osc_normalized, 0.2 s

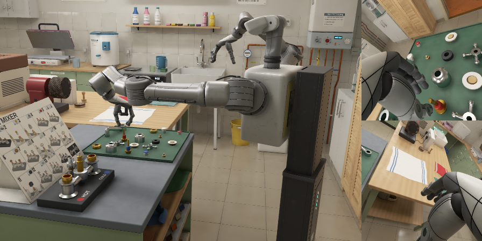R 446 -402 1237, 0 0 -100, 100 0 0, 104, tips 9 -10 133, 25 112 135, 7 113 135, -11 113 131. L 730 98 961, 0 0 -100, 50 87 0, 27, tips 15 -29 134, 25 -72 135, 7 -72 135, -11 -43 71. Base. Camera -352 1361 1464, 49 -82 -28, -86 -52 2

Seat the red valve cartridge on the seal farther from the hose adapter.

[0.000, 0.000, 0.000, 0.000, 0.000, 0.000, -1.00, 0.000, 0.000, 0.000, 0.000, 0.000, 0.000, 0.000, 0.000, 0.000, 0.000, 0.000, 0.000, 0.000, -0.001, -0.164, -0.006, 0.003, -0.001, 0.48, 0.000, 0.000, 0.000, 0.000, 0.000, 0.000, 0.000, 0.000, 0.000, 0.000, 0.000, 0.000, 0.000, 0.000, 0.000]
